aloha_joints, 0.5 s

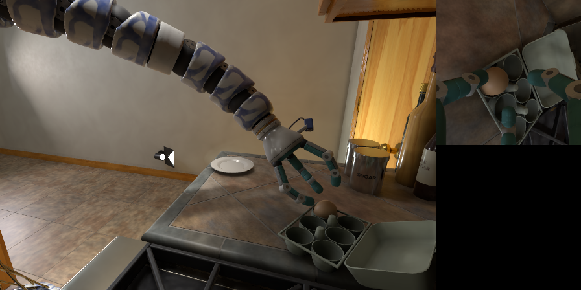R joints 69 27 -29 -5 -61 -16 144, 863 -729 81, 33 -67 -66, -62 -68 38, 52, tips 0 -35 146, 29 17 146, -30 18 146. Torso joints 724. Camera 482 -1030 318, 43 85 -31, 89 -45 -1
[1.212, 0.476, -0.501, -0.080, -1.071, -0.283, 2.521, 0.37, 0.000, -0.035, 0.146, 0.029, 0.017, 0.146, -0.030, 0.018, 0.146, 0.724]

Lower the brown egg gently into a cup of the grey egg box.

[1.346, 0.559, -0.639, -0.108, -0.837, -0.295, 2.562, 0.37, 0.000, -0.035, 0.146, 0.029, 0.017, 0.146, -0.030, 0.018, 0.146, 0.723]
